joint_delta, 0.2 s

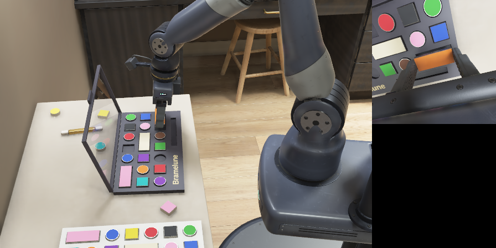R joints 15 27 104 4 43 -27, 446 -90 38, 12 2 -99, 17 -99 0, 66. Torso joints 409. Base. Camera 252 829 781, 10 -76 -64, -99 -13 -1

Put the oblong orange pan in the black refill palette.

R501511503501486497494
